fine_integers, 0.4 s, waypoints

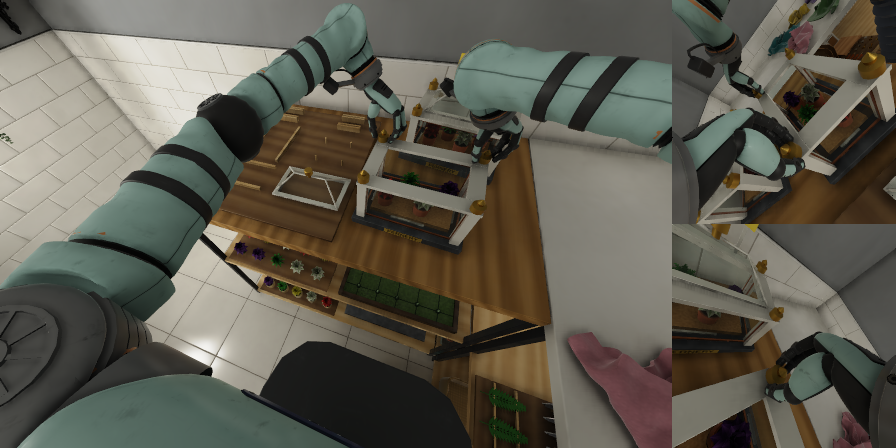R 619 -116 150, 0 0 -100, 52 -86 0, 27, tips 12 20 105, 18 60 106, 4 59 105. L 635 103 150, 0 0 -100, 11 99 0, 25, tips 16 -20 104, 20 -58 106, 5 -58 105. Base. Head 20 47. Camera 157 28 494, 50 23 -83, 34 -94 -6
61931,-11620,15019,30250,8409,35,2655,1244,1997,10474,1804,5967,10560,355,5856,10516,63483,10303,14978,1776,31354,-37,2503,1584,-2040,10435,2015,-5814,10578,487,-5791,10535,0,0,0,3507,8194

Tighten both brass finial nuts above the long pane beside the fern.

61957,-11542,14960,30020,9199,29,2709,1257,1950,10483,1826,5995,10559,358,5903,10514,63621,10380,14901,953,31396,-35,2697,1348,-1948,10435,2014,-5965,10580,487,-5863,10534,-13,-4,-2,3484,8197
